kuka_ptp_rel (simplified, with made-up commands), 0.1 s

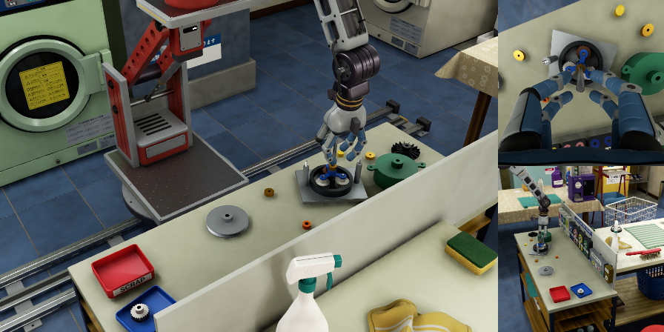R joints -2 65 81 3 39 -75, 797 31 124, -10 3 -99, 27 96 0, 27, tips 18 -21 146, 18 22 147, -18 21 147, -18 -22 147. Torso joints 565. Base. Camera 1536 -772 911, -64 46 -61, 58 81 0

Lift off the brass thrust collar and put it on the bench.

PTP_REL {A1 0.19, A2 2.52, A3 -3.25, A4 0.49, A5 2.57, A6 -0.47}
GRIP(27.1)
